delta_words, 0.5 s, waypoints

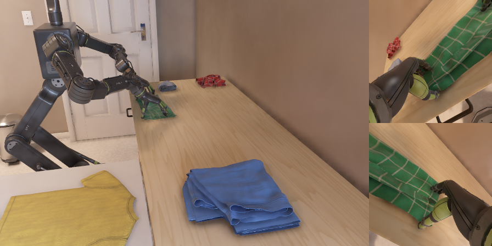R -167 629 1506, 2 100 0, 95 -2 31, 96, tips 16 -12 123, 21 104 125, 4 105 125, -13 106 122, -28 104 102. L -252 628 1764, 0 100 1, -99 1 -11, 68, tips 15 -9 125, 21 -89 125, 4 -96 125, -13 -86 122, -28 -88 109. Base. Camera 1423, -1 41 91, 100 2 0

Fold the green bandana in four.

R left 10 down 6 near 3 tipleft 1t500500500i500502500m500492501r500500500l500500500 L left 3 down 5 tipleft 1 open 1t500502500i500501500m500503500l500500500 B500500500
